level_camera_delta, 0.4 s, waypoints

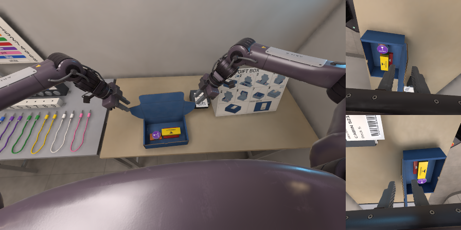R 124 539 400, -42 91 -4, 11 0 -99, 32. L -224 540 357, 42 91 7, -16 0 99, 32. Base. Camera 773, 0 87 49, 100 0 0

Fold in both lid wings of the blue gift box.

R483537497500502500500 L514536505500503500500 B500500500
